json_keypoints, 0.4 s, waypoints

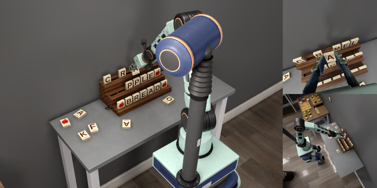R 600 -116 190, 68 -11 -72, -10 -99 6, 39. Base. Camera -667 789 1245, 63 -47 -62, -59 -80 0
{"arm": {"points": [517.8, -102.6, 276.6, 602.7, -86.5, 188.4, 597.0, -144.6, 191.7]}, "base": [0.0, 0.0, 0.000]}

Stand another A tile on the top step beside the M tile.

{"arm": {"points": [516.6, -117.2, 243.3, 619.4, -91.1, 181.9, 620.1, -140.8, 182.0]}, "base": [0.0, -0.2, 0.000]}
